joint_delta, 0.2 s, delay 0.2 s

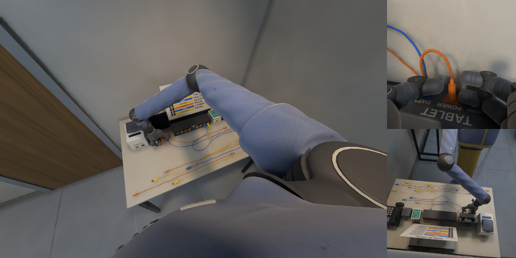R joints 79 6 -119 78 -72 -11 78, 745 -14 34, 4 -26 -97, 7 96 -25, 22, tips 0 -23 158, 15 22 160, -15 22 160. Torso joints 929. Base. Camera 129 -32 938, 56 -23 -79, -38 -92 0

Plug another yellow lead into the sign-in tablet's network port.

R532514502576481506553499t500500500i500500500m500500500
